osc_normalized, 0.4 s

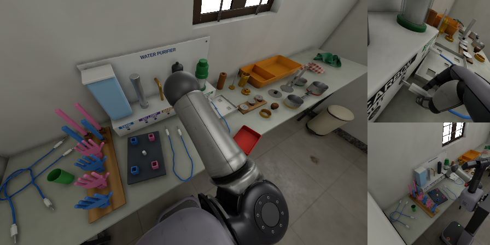R 562 -347 37, 41 -3 -91, -6 -100 0, 5, tips 12 26 104, 13 49 105, 6 38 53, -8 36 47. Base. Head -29 53. Camera 114 -38 623, 53 -29 -80, -48 -87 0

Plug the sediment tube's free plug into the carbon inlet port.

[0.034, 0.011, -0.063, -0.011, -0.075, 0.054, 1.00, 0.000, -0.008, 0.002, -0.002, 0.007, -0.003, 0.000, 0.000, 0.000, 0.000, 0.000, 0.000, 0.000, 0.000, 0.000, 0.000, 0.000]
